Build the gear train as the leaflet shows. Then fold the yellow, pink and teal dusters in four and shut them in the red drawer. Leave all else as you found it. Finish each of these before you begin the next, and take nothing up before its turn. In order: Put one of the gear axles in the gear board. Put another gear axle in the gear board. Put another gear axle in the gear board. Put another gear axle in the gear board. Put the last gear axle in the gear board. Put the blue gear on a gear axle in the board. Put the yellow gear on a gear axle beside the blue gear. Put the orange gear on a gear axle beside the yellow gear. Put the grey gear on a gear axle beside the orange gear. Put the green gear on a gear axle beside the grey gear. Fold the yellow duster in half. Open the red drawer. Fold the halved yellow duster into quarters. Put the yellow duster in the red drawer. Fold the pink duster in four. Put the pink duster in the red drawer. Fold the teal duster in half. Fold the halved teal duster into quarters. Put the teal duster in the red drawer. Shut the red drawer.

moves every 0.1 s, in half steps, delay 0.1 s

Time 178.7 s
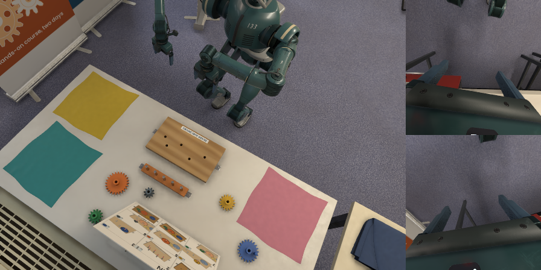C564 R462789502501600500575500434110e463690563 L519769443500600499575499434110e585716410

hold
L504500498500498500500
L508498495500494500496
L517496487500486500500
L526494480500480500497
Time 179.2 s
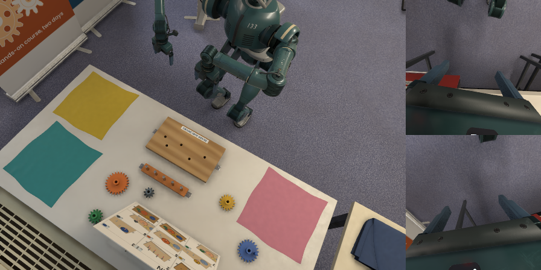C564 R462789502501600500575500434110e463690563 L520769442500600499577499436106e586716409

L534494475500472500500
L541492469500466500496
L545492465500464500500
L547490464500462500496
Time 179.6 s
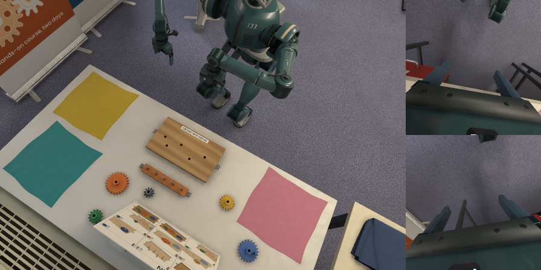C564 R462789502501600500575500434110e463690563 L527768436500600499589500454099e594716407

L547492466500462500500
L545492465500464500496
L545492465500464498500
L547490466500462498496
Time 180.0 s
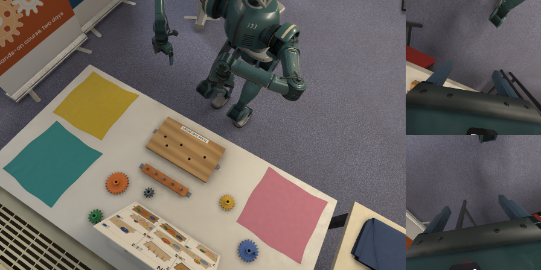C564 R462789502501600500575500434110e463690563 L537766429500600499598500480091e606716404

L547490466500462500500
L547490466500462500497e558496501
L547492464500462500500e554494504
L547492464500462500496
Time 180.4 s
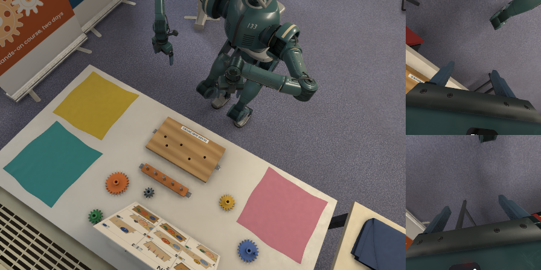C564 R462789502501600500575500434110e463690563 L547764422500600500600500508084e618716404

L547492466500464500500
L545490465500464500496
L545490465500462500500
L545490465500462500496
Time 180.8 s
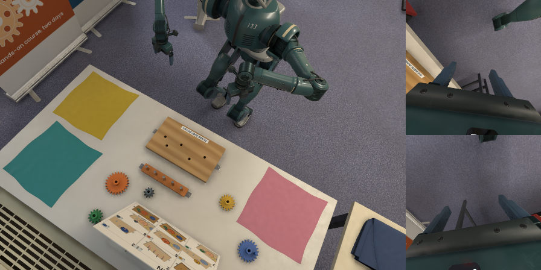C564 R462789502501600500575500434110e463690563 L557762415500600500594500534076e629716405

L547492466500464498500
L547492464500464498496
L547490464500462500500
L547490466500462500497
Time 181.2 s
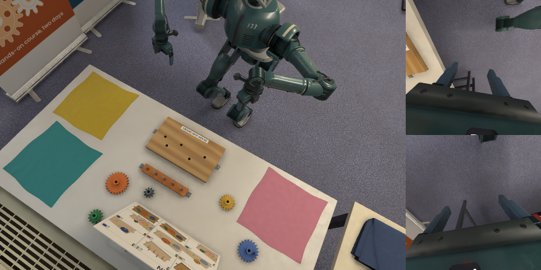C564 R462789502501600500575500434110e463690563 L567760407500600500581500559068e639718408

L545490465500462500500
L545492463500462500496
L547492466500464500500
L547492466500464500496
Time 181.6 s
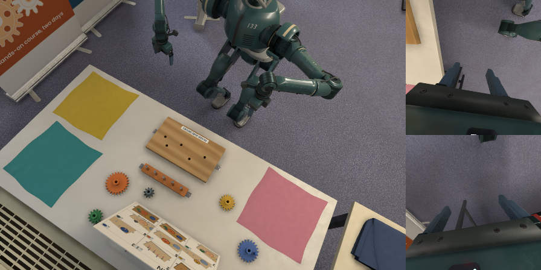C564 R462789502501600500575500434110e463690563 L577758400500600500562500579061e648720411

L547490466500462500500
L545490465500462500496
L547492466500462500500
L545492465500464500500
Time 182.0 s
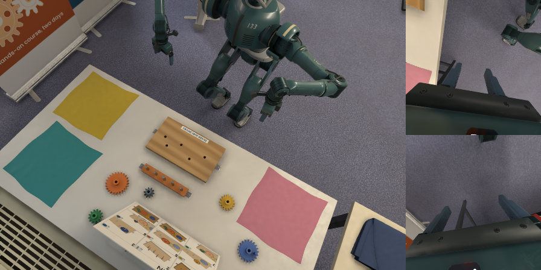C564 R462789502501600500575500434110e463690563 L587756393500600500538500593053e654722414

L543492467500466498500
L536492471500470498497
L528494478500478500500
L519496485500486500500
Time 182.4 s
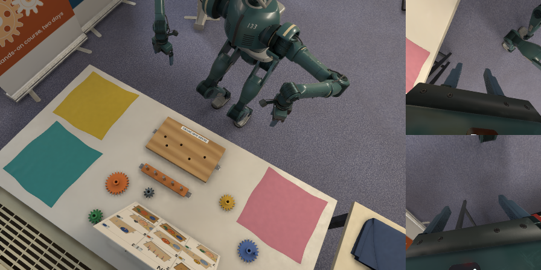C564 R462789502501600500575500434110e463690563 L595755387500600501515499599050e659724417

L511498493498492500500
hold
hold
hold
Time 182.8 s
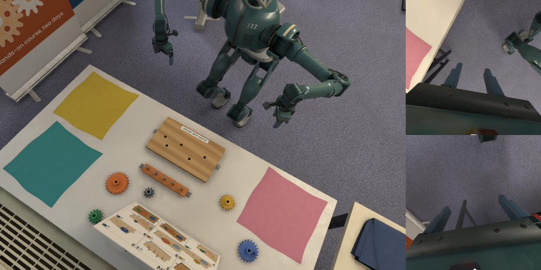C564 R462789502501600500575500434110e463690563 L597754385500600500510500600050e660724418

hold
R496498502500504500500
R492494503498510502500
R488488505496516502500
R483484509496522502500
R477482510496528502500e504502530
